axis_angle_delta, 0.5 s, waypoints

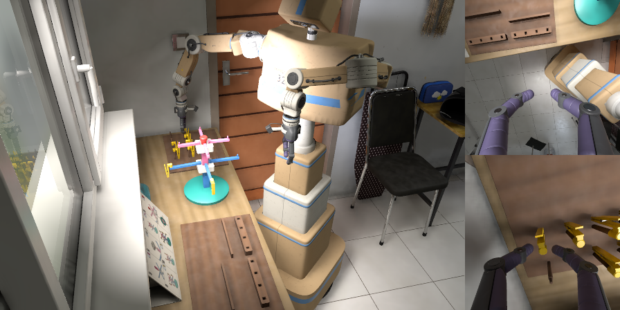R 110 -666 73, 0 0 -100, 80 60 0, 30, tips 0 -23 146, 0 23 146. L 356 119 349, 0 0 -100, -72 -69 0, 27, tips 0 22 146, 0 -22 147. Base. Camera 1419 688 1177, -65 -51 -57, -61 79 -1

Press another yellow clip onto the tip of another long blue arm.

right position: 0.0 0.0 0.0; rotation: 0.57 -0.35 0.75 0.5; gripper: 2.0; thumb: 0.0 0.6 0.0; index: 0.0 -0.4 0.0
left position: 0.0 0.1 0.0; rotation: 0.80 0.03 -0.60 0.4; gripper: 2.8; thumb: 0.0 0.0 0.0; index: 0.0 0.1 -0.1
base: 0.0 0.0 0.0
